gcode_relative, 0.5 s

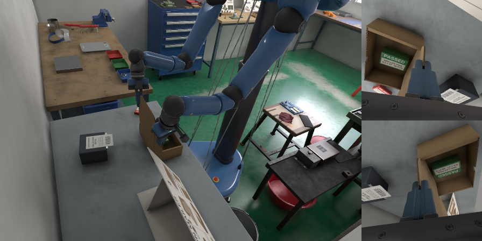R 583 -87 974, 16 43 -89, -94 35 0, 2. L 621 175 970, 2 -26 -97, 100 9 0, 2. Base. Camera 975 703 1621, -50 -59 -64, -81 57 11

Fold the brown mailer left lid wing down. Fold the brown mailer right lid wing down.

T1 G91 G1 X-12.5 Y8.7 Z0.0 A0.0 B-0.3 C-25.5 S0.0
T2 G91 G1 X-16.1 Y-5.8 Z-0.1 A-0.1 B-0.3 C25.1 S0.0
